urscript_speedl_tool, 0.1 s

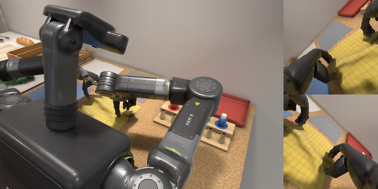R -66 534 661, 1 100 2, 44 -2 90, 42, tips 15 17 124, 24 74 126, 6 74 125, -10 40 66, -21 39 60. L -217 528 776, 0 100 0, -63 0 -78, 40, tips 15 -20 124, 23 -74 125, 6 -75 125, -10 -40 66, -22 -39 60. Base. Camera 1380, 2 56 83, 100 -3 0

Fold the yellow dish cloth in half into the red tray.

speedl(in_tool([0.001, 0.016, 0.002, 0.02, 0.04, 0.01]), a=5) # right
rq_move(145) # right
set_thumb([-0.005, -0.034, 0.004]) # right
set_index([0.000, 0.028, 0.001]) # right
set_middle([0.000, 0.021, 0.000]) # right
set_ring([-0.010, 0.000, -0.001]) # right
set_little([-0.002, -0.010, -0.001]) # right
speedl(in_tool([-0.004, 0.002, 0.010, 0.00, 0.00, 0.00]), a=5) # left
rq_move(149) # left
set_thumb([0.000, 0.000, 0.000]) # left
set_index([0.000, 0.000, 0.000]) # left
set_middle([0.000, 0.000, 0.000]) # left
set_ring([0.000, 0.000, 0.000]) # left
set_little([0.000, 0.000, 0.000]) # left
set_base([0.000, 0.000, 0.00])
